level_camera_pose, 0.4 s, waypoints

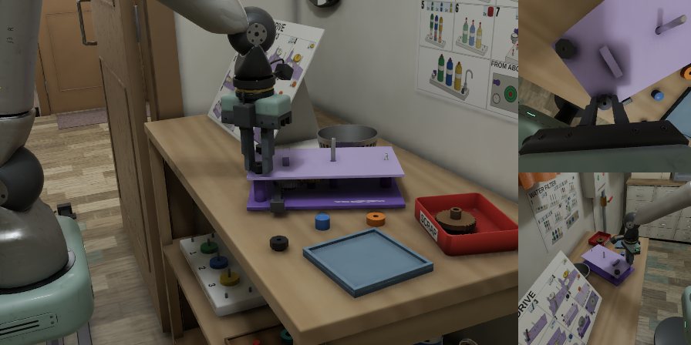R -18 334 923, 0 100 0, 85 0 -52, 25. Base. Camera 1214, -2 35 93, 100 5 0
R496584481500600500585500448025 B500500500

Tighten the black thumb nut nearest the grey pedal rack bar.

R496583481500600500551500414000
